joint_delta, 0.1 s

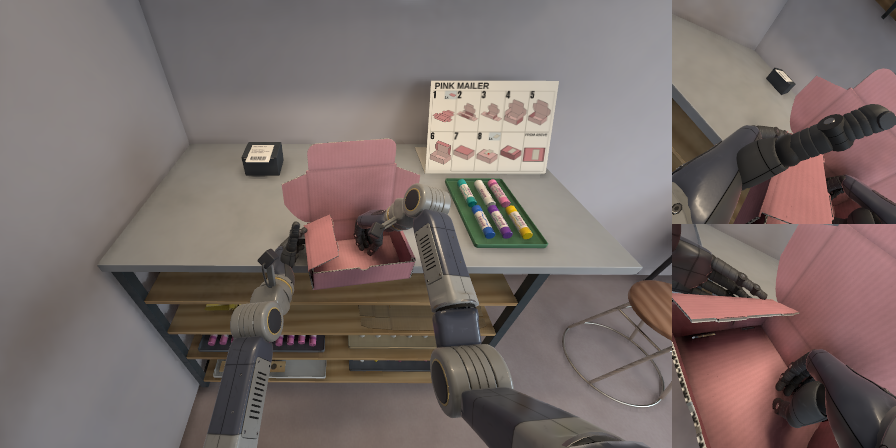R joints -4 48 0 59 23 -77 -33, 641 -78 868, -2 5 -100, 77 64 1, 9, tips 15 35 124, 21 59 125, 4 60 125, -13 60 122, -27 62 110. L joints -66 14 61 94 9 -28 67, 595 48 914, 61 -76 -22, -75 -64 14, 88, tips 122 -2 32, 38 -102 124, 4 -107 125, -12 -107 122, -29 -103 103. Torso joints 559. Base. Head 0 42. Camera 113 0 1427, 74 0 -67, 0 -100 0

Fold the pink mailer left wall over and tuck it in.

R500499501482501504497507t500499500i500500500m499512505r500500500l500500500 L504506498496499494496499t500501500i498500500m501501501l501499499 B500500500 E500501
